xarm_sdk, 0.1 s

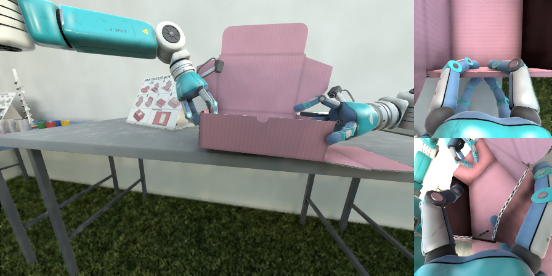R 524 -143 58, -1 97 -22, 3 -22 -97, 63, tips 0 -48 123, 87 0 114, 0 28 122, -91 0 111. L 537 82 69, -3 -46 -89, -72 -61 34, 20, tips 0 20 121, 17 0 121, 0 -13 118, -13 0 119. Base. Head 10 14. Camera 172 17 118, 95 17 -25, 18 -98 0
right.set_servo_cartesian([524.1, -143.4, 58.3, -102.9, -1.8, 0.8])
right.set_gripper_position(423)
right.move_thumb(0.0, -48.2, 123.3)
right.move_index(87.3, 0.0, 113.6)
right.move_middle(0.0, 28.0, 122.1)
right.move_ring(-91.3, 0.0, 111.2)
left.set_servo_cartesian([536.7, 81.6, 68.7, 159.2, -18.3, -43.0])
left.set_gripper_position(132)
left.move_thumb(0.0, 19.8, 121.1)
left.move_index(17.0, 0.0, 120.9)
left.move_middle(0.0, -13.1, 118.5)
left.move_ring(-12.9, 0.0, 118.5)
base.move(0.0, 0.0, 0.0)
head.move(10.2, 14.4)

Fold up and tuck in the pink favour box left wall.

right.set_servo_cartesian([524.0, -142.3, 51.6, -102.4, -1.7, 0.9])
right.set_gripper_position(444)
right.move_thumb(0.0, -48.0, 123.3)
right.move_index(86.2, 0.0, 114.4)
right.move_middle(0.0, 30.1, 122.1)
right.move_ring(-90.4, 0.0, 111.9)
left.set_servo_cartesian([536.2, 80.5, 79.5, 148.6, -26.6, -39.9])
left.set_gripper_position(39)
left.move_thumb(0.0, -5.2, 104.1)
left.move_index(-16.0, 0.0, 92.9)
left.move_middle(0.0, 16.0, 96.8)
left.move_ring(17.0, 0.0, 95.5)
